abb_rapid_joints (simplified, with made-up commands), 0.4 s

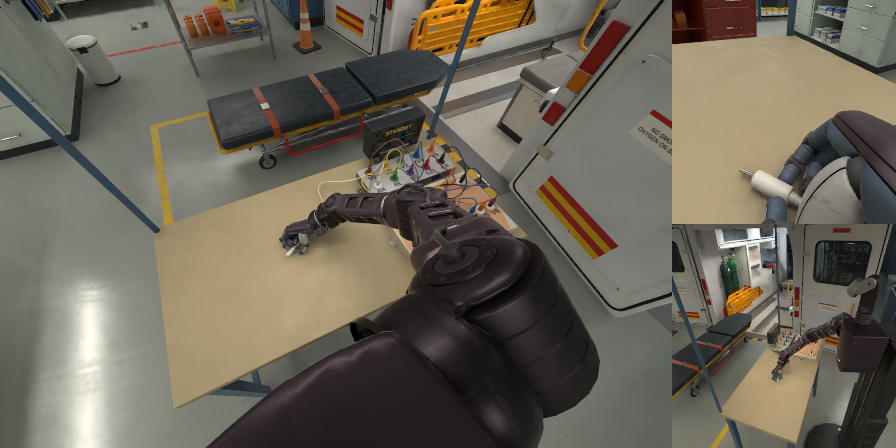R joints 34 41 -68 55 135 -36 -51, 462 -183 848, -23 53 -82, 92 40 1, 4, tips 15 25 90, 16 48 92, 5 37 62, -8 34 55, -17 33 49. Torso joints 844. Base. Head -40 57. Camera 102 -48 1552, 42 -35 -84, -65 -76 0
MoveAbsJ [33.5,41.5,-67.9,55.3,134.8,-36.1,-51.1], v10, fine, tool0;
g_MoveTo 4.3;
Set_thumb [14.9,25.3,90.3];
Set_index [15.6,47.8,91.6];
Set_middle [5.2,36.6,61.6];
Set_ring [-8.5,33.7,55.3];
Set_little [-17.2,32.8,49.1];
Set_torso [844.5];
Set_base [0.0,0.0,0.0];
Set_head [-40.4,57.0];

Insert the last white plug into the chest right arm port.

MoveAbsJ [35.4,46.3,-71.1,63.9,132.5,-32.5,-44.6], v100, fine, tool0;
g_MoveTo 0.0;
Set_thumb [16.9,41.9,82.4];
Set_index [18.9,31.5,81.5];
Set_middle [5.2,36.6,57.3];
Set_ring [-8.4,33.5,52.1];
Set_little [-17.3,32.8,46.6];
Set_base [0.0,-0.2,0.0];
